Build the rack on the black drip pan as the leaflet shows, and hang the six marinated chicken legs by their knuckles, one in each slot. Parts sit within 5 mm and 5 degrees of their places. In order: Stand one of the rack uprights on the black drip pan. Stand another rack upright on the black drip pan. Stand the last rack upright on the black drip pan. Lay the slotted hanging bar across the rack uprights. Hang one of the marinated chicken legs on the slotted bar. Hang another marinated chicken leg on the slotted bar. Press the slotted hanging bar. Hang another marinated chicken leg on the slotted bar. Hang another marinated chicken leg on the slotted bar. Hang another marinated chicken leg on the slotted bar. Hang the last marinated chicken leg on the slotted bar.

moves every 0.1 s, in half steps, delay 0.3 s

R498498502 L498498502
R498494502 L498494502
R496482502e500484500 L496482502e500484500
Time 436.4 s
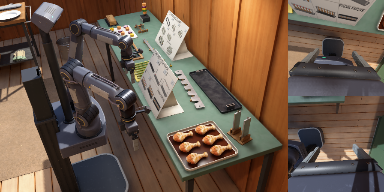C536 R466743490500600500536500407110e404675538 L459748628500600500536500407110e390676663

R496464502e500466500 L496466500e500466500
R496450500e500454500 L496452500e500454500
R498444500e500456500 L496446502e498456500
R498448502e500458500 L498450502e498458500
R498454502e498458500 L498456502e500458500
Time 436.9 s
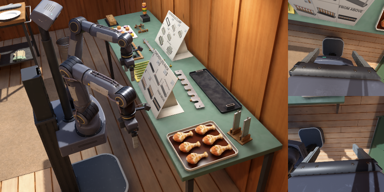C536 R466738491500600500536500407110e404671538 L459742628500600500536500407110e389673663

R496458502e500458500 L498460502e500458500
R496456502e500456500 L498456500e500456500
R496454502e500456500 L496454500e500456500
R496458500e500458500 L496460502e500458500
R496468500e502458500 L496468502e502460500
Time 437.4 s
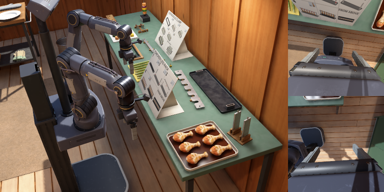C536 R466726490500600500536500407110e404660538 L459730628500600500536500407110e389661663

R498482502e502472500 L498482502e502472500
R498494502
hold
hold
hold
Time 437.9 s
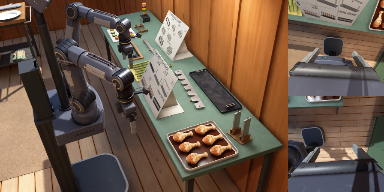C536 R466718490500600500536500407110e404650538 L459723628500600500536500407110e390651663

hold
B501500496
B504499487
B508497476
B511495465
B514494455
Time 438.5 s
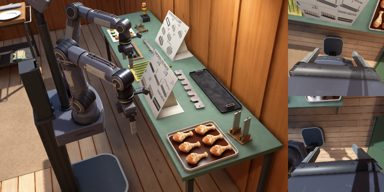C536 R466718490500600500536500407110e404650538 L459723628500600500536500407110e390651663

B517493446
B520492438
B522491430
B524491425
B525490421
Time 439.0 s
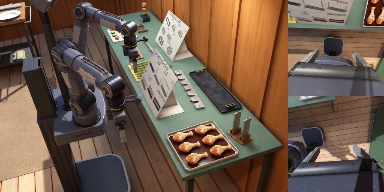C536 R456718478500600500523500403110e402650533 L468723615500600500523500403110e405651659

B525489420
B525489419
B525489419
B524490422
B524490424
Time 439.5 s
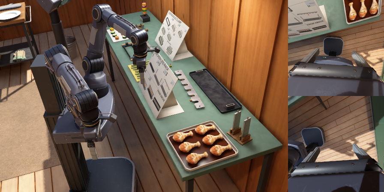C536 R432718457500600500495500400110e395650525 L482723586500600500496500400110e432651646

B522491429
B519492438
B517493446
B515494454
B511496465
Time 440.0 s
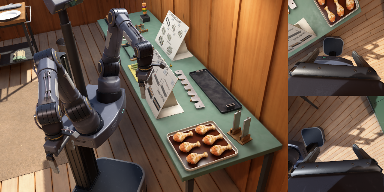C536 R403718443500600500468500405110e386650519 L486723553500600500468500405110e455651625

B508497476
B504498487
B504500491
B510504482
B521507464
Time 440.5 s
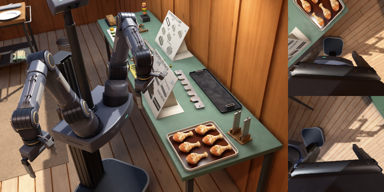C536 R385718440500600500454500411110e380650518 L484723536500600500454500411110e465651611

B531509449
B536511441
B536511441
B531509446
B524507457
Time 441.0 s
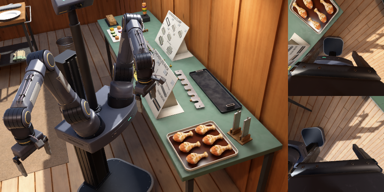C536 R378718441500600500445500417110e382650519 L487722527500600500445500417110e475651603

B513504478
hold
hold
hold
hold
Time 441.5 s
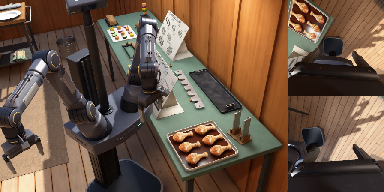C536 R369718443500600500432500427110e385650520 L490723510500600500432500427110e491651587

hold
hold
hold
E502500
E516501
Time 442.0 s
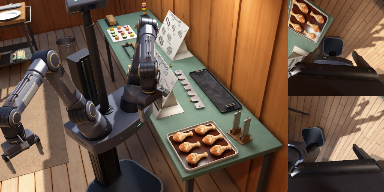C536 R369718443500600500432500427110e385650520 L490723510500600500432500427110e491651587

E542503
E575506
E606508
E632510
E650512
E659513
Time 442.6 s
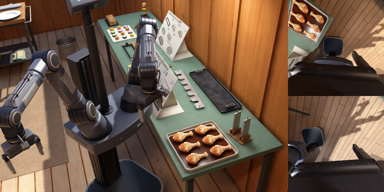C536 R369718444500600500432500427110e385650520 L490723510500600500432500427110e491651587

E658512
E646511
E625509
E595507
E559505
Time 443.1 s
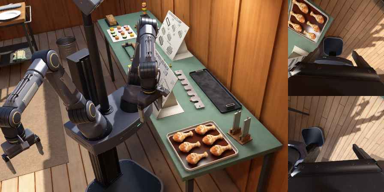C536 R369718444500600500432500427110e385650520 L490723510500600500432500427110e491651587

hold
hold
hold
hold
hold
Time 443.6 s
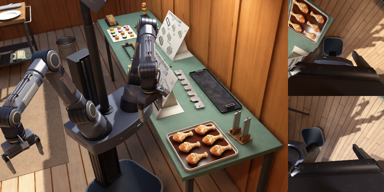C536 R369718444500600500432500427110e385650520 L490723510500600500432500427110e491651587

hold
L514504510499496498460
L534512519497488497460
L563524530493480494460
L585532540492472490500
L598536547493468488460
L600538547491466485460
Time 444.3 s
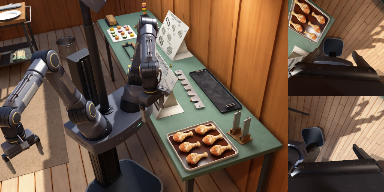C536 R369718443500600500432500427110e385650520 L493724511501600499435500424110e492651589

L600538547493466486466
L600538547493468486500
L601538550496468484500
L601538552496466484500
L599536549496466484500
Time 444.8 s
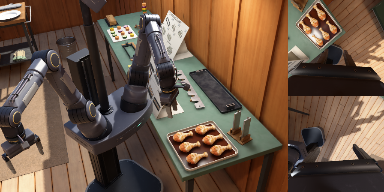C536 R369718444500600500432500427110e385650520 L518734522512599494458500409043e495650598

L603538550498466485500
L601538550499468485500
L599536549500470484500
L601536550500468484500
L599536551499468485500
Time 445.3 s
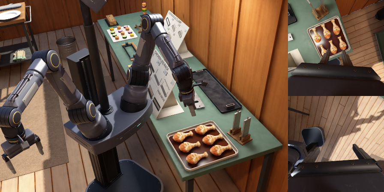C536 R369718444500600500432500427110e385650520 L545744534527596497488500401038e499651598

L599536551501468486500
L599536551502468484500
L597538551504470484500
L594540552504470484500
L591542549506468485500
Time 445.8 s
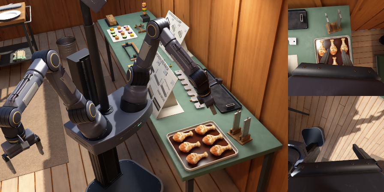C536 R369718444500600500432500427110e385650520 L572754547538592507517500401038e505655589

L587546548506468485500
L563540536505476489500
L537530524502484492500
L514514510501492496500
L503504503
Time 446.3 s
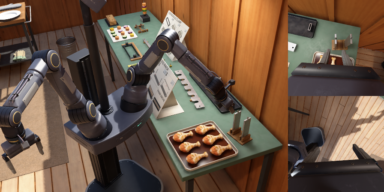C536 R369718444500600500432500427110e385650520 L596765559546586523544500410038e516666575

hold
hold
L503508505
L510520509
L519534513
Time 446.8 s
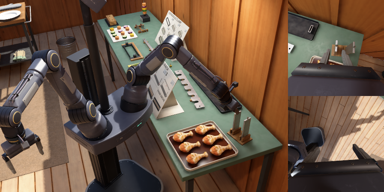C536 R369718444500600500432500427110e385650520 L601770562547584528551500414038e519670571

L525544516
L529552517
L528552519
L521540514
L514526512500500500462
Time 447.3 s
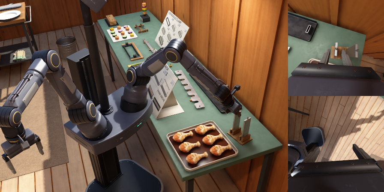C536 R369718444500600500432500427110e385650520 L606778565547584528551500414038e523675569

L507514506
L503506505
hold
hold
hold
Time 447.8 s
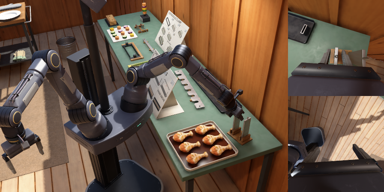C536 R369718444500600500432500427110e385650520 L610786567547584528551500414030e529682567

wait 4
L497498503
hold
hold
L500496502
hold
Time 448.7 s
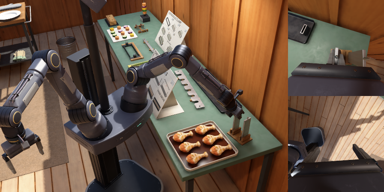C536 R369718444500600500432500427110e385650520 L610786567547584528551500414008e529682567

L500494502
L500482502
L500464502
L500438502
L498424508
L493432537498502500500
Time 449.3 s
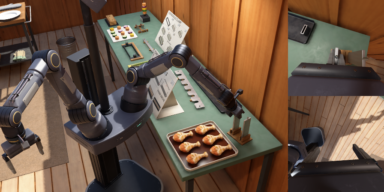C536 R369718444500600500432500427110e385650520 L611785567547584528551500414008e529681568

L487456569500504500500
L483480595500504500500
L480494604500504500500
L479498610500504500500
L478500612
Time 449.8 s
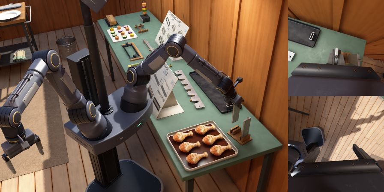C536 R369718444500600500432500427110e385650520 L609769575547584527550500413008e524671577

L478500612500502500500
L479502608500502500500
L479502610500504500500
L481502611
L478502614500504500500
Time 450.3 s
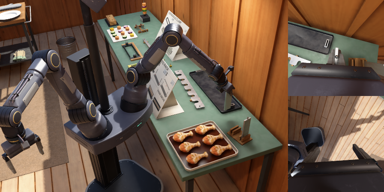C536 R369718444500600500432500427110e385650520 L605769602548584525547500412008e522664592

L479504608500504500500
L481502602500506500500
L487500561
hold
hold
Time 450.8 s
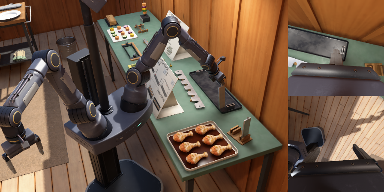C536 R369718444500600500432500427110e385650520 L600770632549584524544500410000e521661609

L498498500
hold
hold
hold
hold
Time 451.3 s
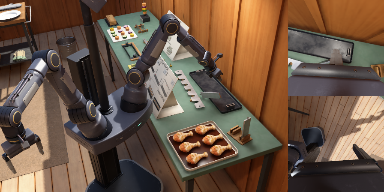C536 R369718444500600500432500427110e385650520 L599770639550584523542500409000e520661616

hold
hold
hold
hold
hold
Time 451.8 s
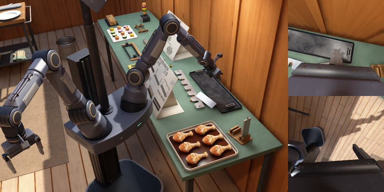C536 R369718444500600500432500427110e385650520 L598770639549584523542500409000e520661616

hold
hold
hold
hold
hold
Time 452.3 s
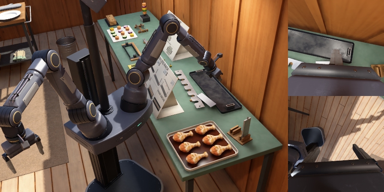C536 R369718444500600500432500427110e385650520 L598770639549584523542500409000e520661616

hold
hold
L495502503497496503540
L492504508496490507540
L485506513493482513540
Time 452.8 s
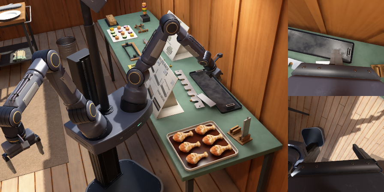C536 R369718444500600500432500427110e385650520 L598770639549584523542500409000e520661616

L478510513490476516540
L476512515487470519540
L474512514485470521540
L474510514483470520528
L474510514483470518500
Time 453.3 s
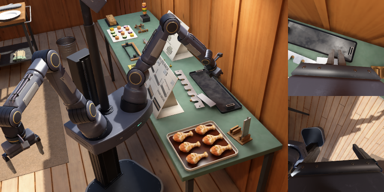C536 R369718444500600500432500427110e385650520 L596772641540589524553499415018e520662619

L474510514484470517500
L474510514482470516500
L474512512480468516500
L474512512480468516500
L474512512478470513500
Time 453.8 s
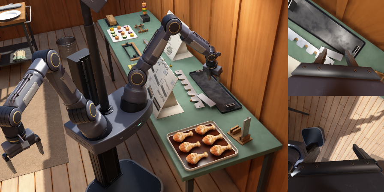C536 R369718444500600500432500427110e385650520 L589775645517597518574500433060e523665623

L477512511477470511500
L477514511477470511500
L477514509477470509500
L477516509478470507500
L479518509476470506500
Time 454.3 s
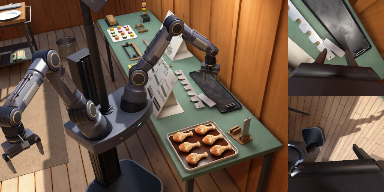C536 R369718444500600500432500427110e385650520 L583778648501600502590500456060e526669628

L480520507474470506500
L481520503474470504500
L483522502477470502500
L483524502475468500500
L485524501475470500500
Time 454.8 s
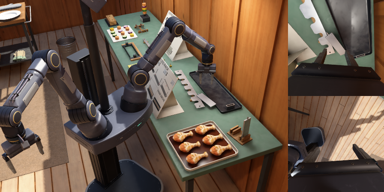C536 R369718444500600500432500427110e385650520 L578783650497598480598500482060e529673634

L487524501476470498500
L490526498476470496500
L493526496474468496500
L497526495475470494500
L498526493477470492500
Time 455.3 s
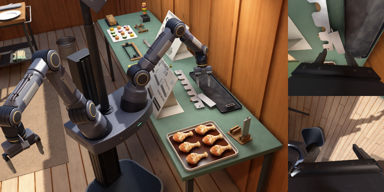C536 R369718444500600500432500427110e385650520 L574789650504591459599500510060e529679643

L501524488478470490500
L505518487480472491500
L504512491483478492500
L505506495489486493500
hold
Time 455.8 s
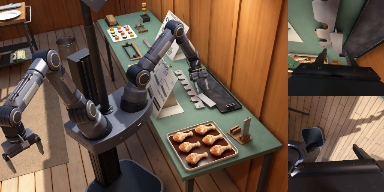C536 R369718444500600500432500427110e385650520 L574796649523579444593500537060e528685652

L500500498498498500500
hold
hold
L498500500
hold
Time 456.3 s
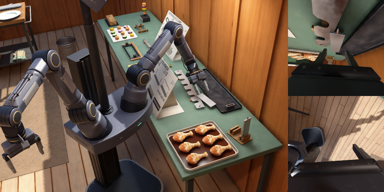C536 R369718444500600500432500427110e385650520 L575799647533573440588500548060e527688655

L499502494503500497500
L500508490505500495500
L504516483508500494500
L508522477506500493500
L513526474503500495500
L514528477503500497500
L511524480
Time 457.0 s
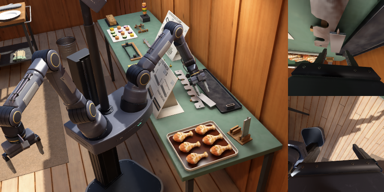C536 R369718444500600500432500427110e385650520 L575801645535574442588496548060e528688655

L508518485500500500460
L504510491500500500460
L501504496500500500460
L500500498
L500500500500500500460
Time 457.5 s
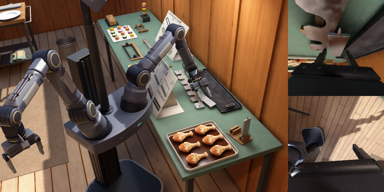C536 R369718444500600500432500427110e385650520 L578807640537574444588493548060e530692655

L500500500500500500490
L500500500500500500490
L500500500500500500490
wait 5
L500484500
L499466504502500500500
L498454516511500507500
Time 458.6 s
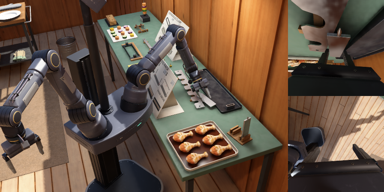C536 R369718444500600500432500427110e385650520 L579808639537574444588493548046e531693655

L496452532521502514500
L496456559529504517500
L495464579533504518500
L494470589533504518500
L494474589533504518500
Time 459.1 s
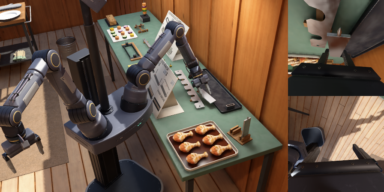C536 R369718444500600500432500427110e385650520 L579800643533580450588493547046e529684650

L492480582534504519500
L491486568535504517500
L495488563537504517500
L496490559537504517500
L498492559535504517500
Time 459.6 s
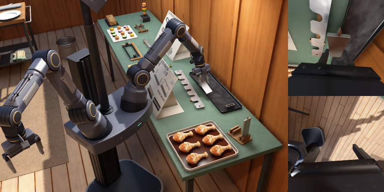C536 R369718444500600500432500427110e385650520 L578793664517595475591495542046e530679642

L498492565535504517500
L500488574535504517500
L502486583535502515500
L503484589535502515500
L503484589535504515500
